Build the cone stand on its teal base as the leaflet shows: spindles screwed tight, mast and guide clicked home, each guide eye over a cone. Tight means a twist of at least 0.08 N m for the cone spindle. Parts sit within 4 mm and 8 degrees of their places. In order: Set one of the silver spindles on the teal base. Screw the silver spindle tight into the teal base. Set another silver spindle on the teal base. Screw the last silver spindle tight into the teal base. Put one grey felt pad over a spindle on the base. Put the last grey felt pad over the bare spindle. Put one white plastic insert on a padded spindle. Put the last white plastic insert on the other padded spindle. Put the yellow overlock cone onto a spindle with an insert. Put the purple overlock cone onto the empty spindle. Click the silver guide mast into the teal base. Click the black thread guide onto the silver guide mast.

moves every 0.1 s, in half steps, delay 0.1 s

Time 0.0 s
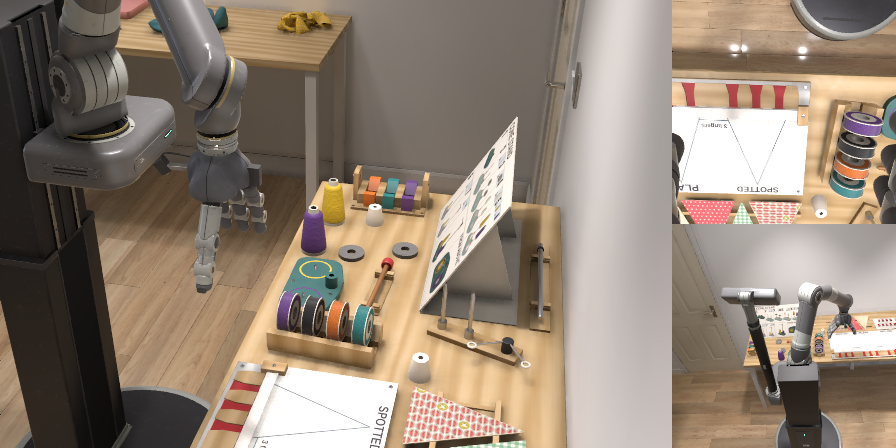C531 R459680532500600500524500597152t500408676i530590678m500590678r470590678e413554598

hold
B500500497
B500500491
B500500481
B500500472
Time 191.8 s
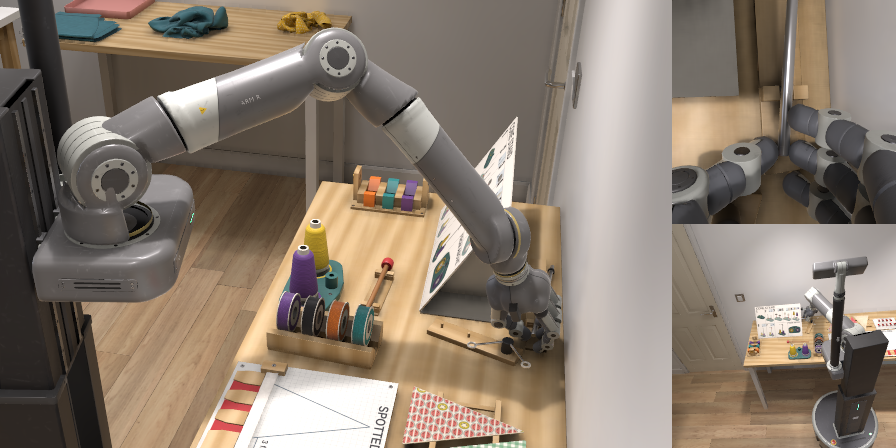C531 R597745562536590524591472470008t500483676i530511678m500514678r470511678e501618570

R499498494500498500500t500502499
hold
Rt500503499r500499500
R500500500i500499500
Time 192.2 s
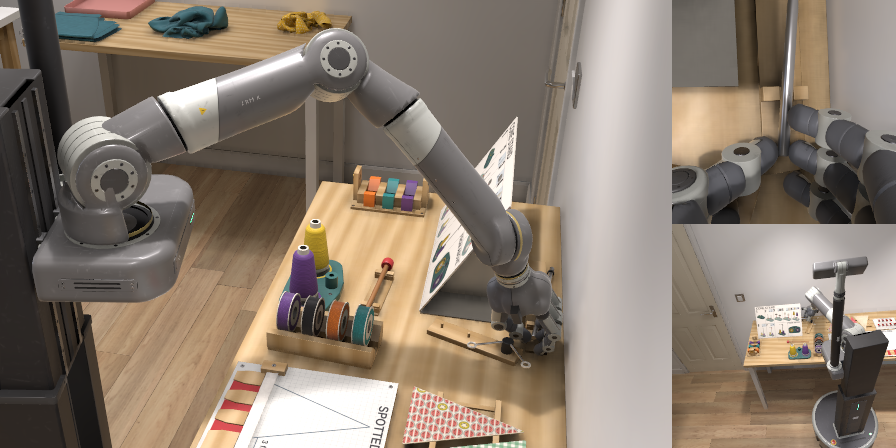C531 R597745561536590524591472470008t500483676i530511678m500514678r470511678e502618569

R500500502t500503499m500498500e496504510
R497500506500502500500
R494500509498506500500t500502499m500497499
R492498511498508500500
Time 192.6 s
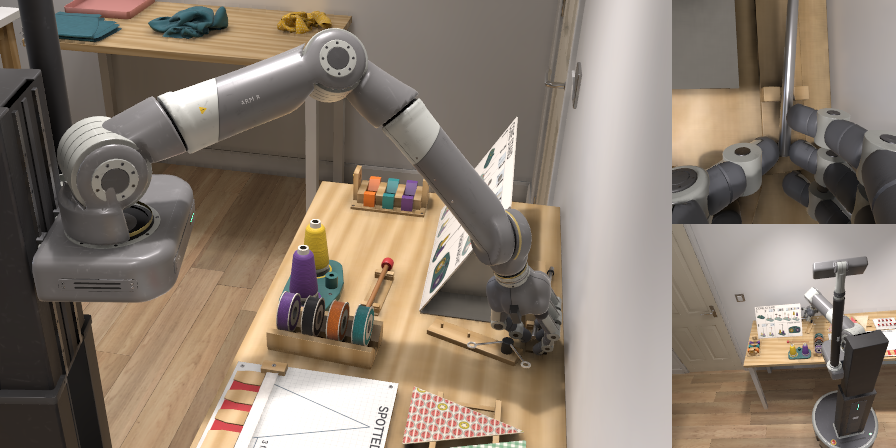C531 R596745562536590523591471468007t500484676i530510678m500514679r470510678e501618572

R488498510500508502500t500501500
R489500508500508502500m500498499
R489500506498506500500
R487500506498506500500t500501500
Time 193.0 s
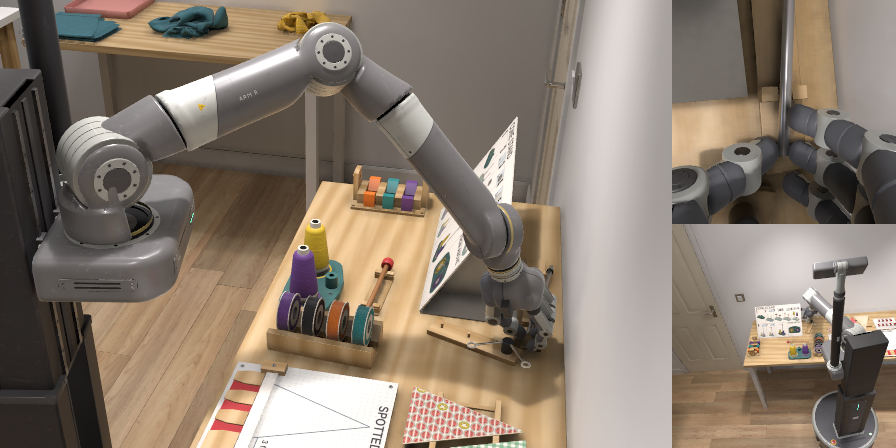C531 R594745564537591520589472463007t500483676i530510678m500514678r470510678e499617575

R487498504i500501500
R493498503
Rr500501501
Rr500501500
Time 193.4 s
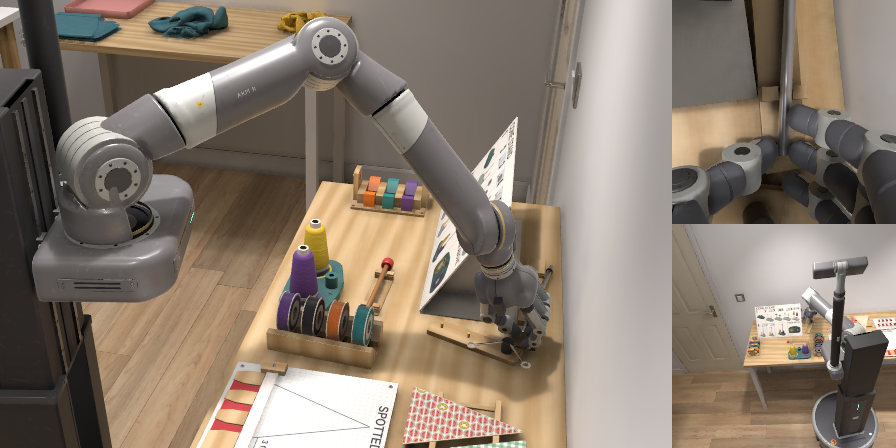C531 R592745564537591519588472462008t500483676i530511678m500514678r470511678e498616576

R498500500
hold
Rt500501500m500499500
Rt500501500
Rt500499500i500501500m500501500
Rt500497500i500503500m500502500r500502500
Rt500496500i500504500m500504500r500504500
Rt500496500i500505500m500504500r500505500
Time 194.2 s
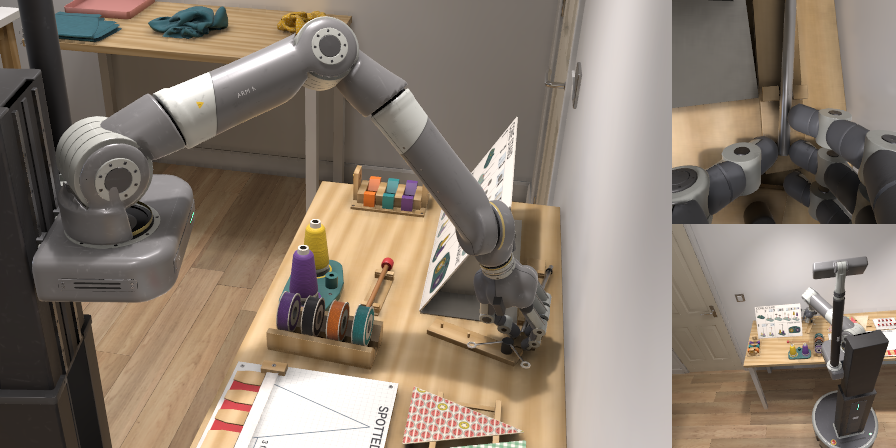C531 R592745564537591519588472462012t500481676i530513678m500516678r470513678e498616576

Rt500498500i500505500r500505500
Rr500504500
R502498500
R502492502497502506500
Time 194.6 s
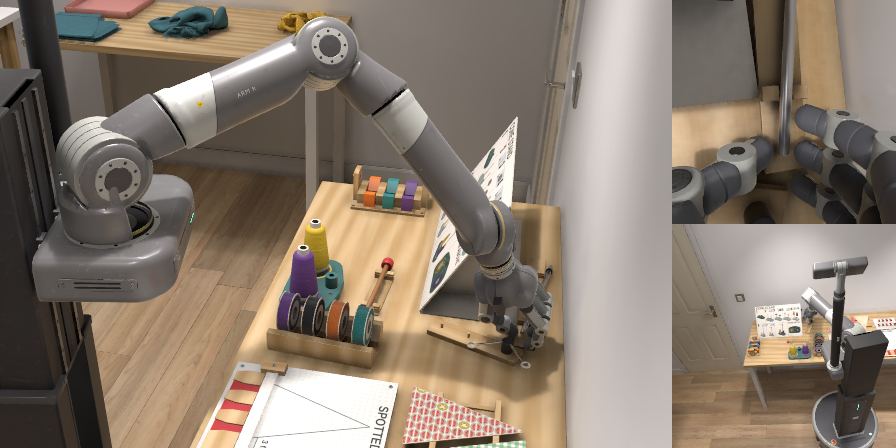C531 R592745564537591519588472462016t500479676i530518678m500519678r470518678e498616576

R502486502494502509500
R503486505491504517500
R503488505488506522500
R503494507489506520500
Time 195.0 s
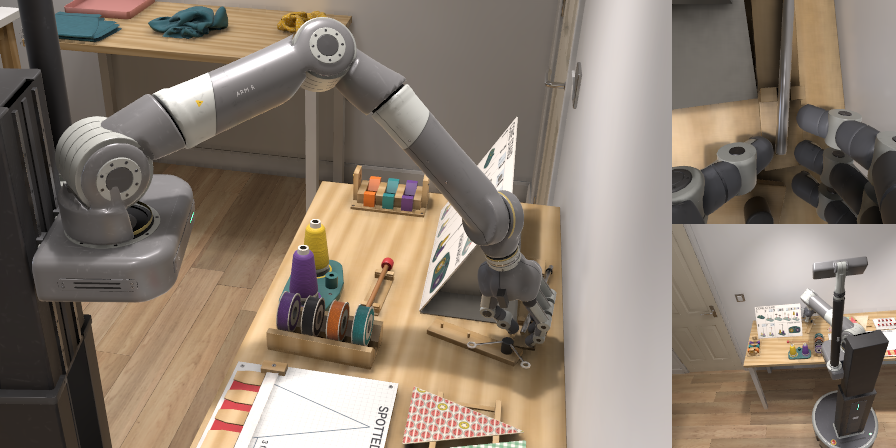C531 R593742565529595514590479461016t500479676i530518678m500519678r470518678e497620581

R501498504491506517500
R500498502494502509500
hold
R500500500500500500500
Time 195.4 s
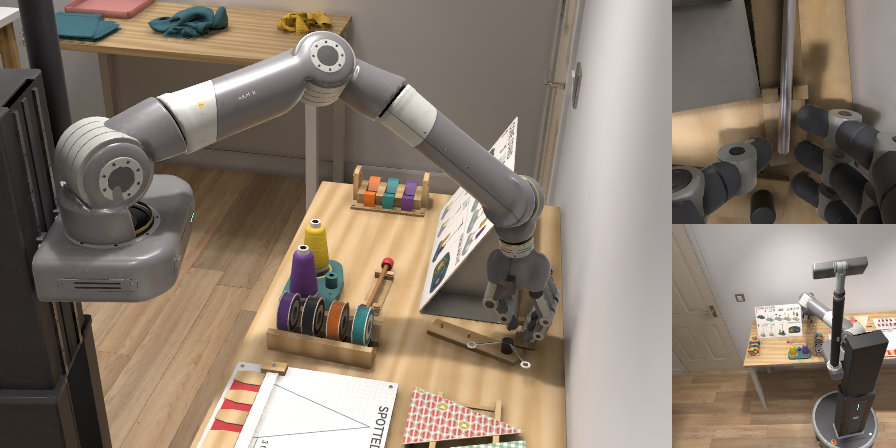C531 R593742566519598507590485460016t500479676i530518678m500519678r470518678e497624582

Rt500505499i500496500m500495499r500497500
Rt500506499i500495500m500494499r500496500
Rm500494500
Rt500505500i500495500m500495500r500496500
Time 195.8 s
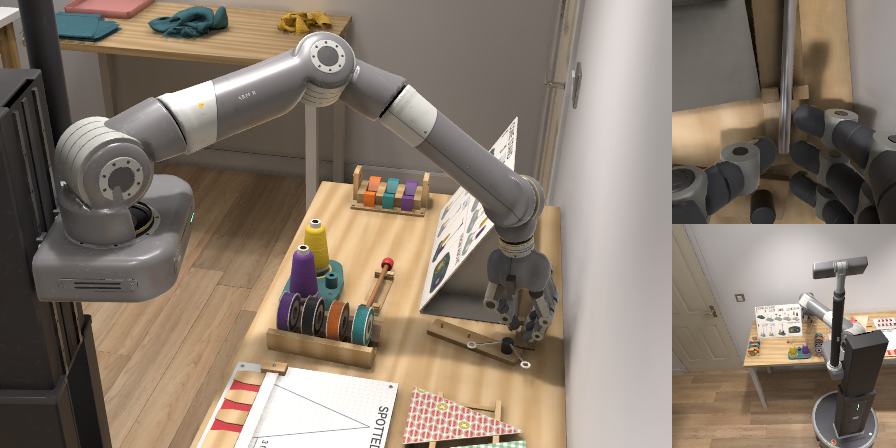C531 R593742566519598507590485460007t500484676i530514678m500514678r470515678e497624582

Rt500504500i500495500m500496500r500496500
Rt500504500i500495500m500495500r500496500
Rt500505500i500495500m500495500r500496500
Rr500496500
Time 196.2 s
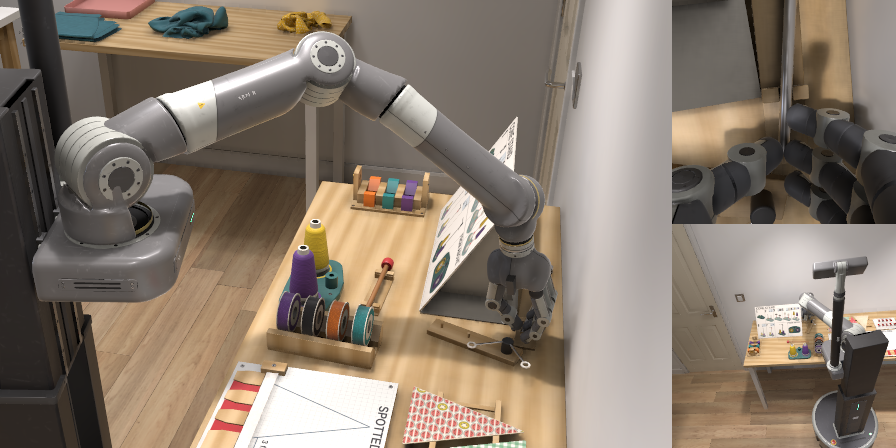C531 R593742566519598507590485460000t500488676i530508678m500509679r470510678e497624582

Rr500496500
R502502500t500503499m500497499r500499500
R502506500t500504498i500498499m500496498
R500508500r500500499
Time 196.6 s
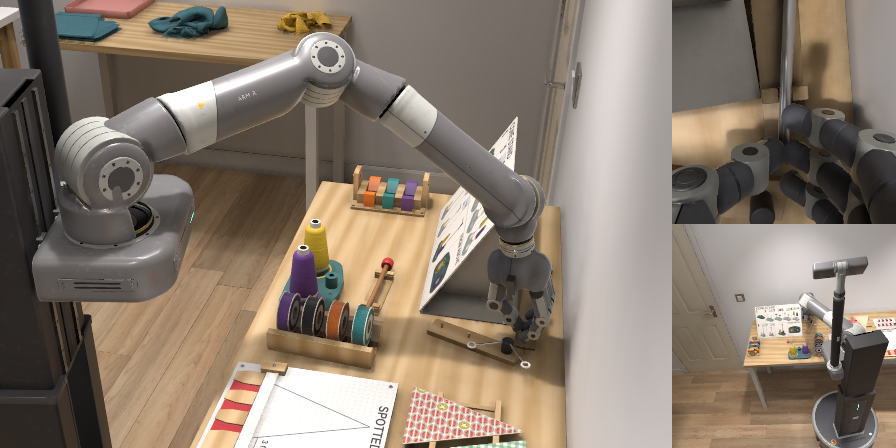C531 R593742566519598507590485460000t500489676i530507678m500509679r470508678e497625582

R498508500t500505498i500498499m500495498r500499499
R498508500
R500508500i500498500
R500506500
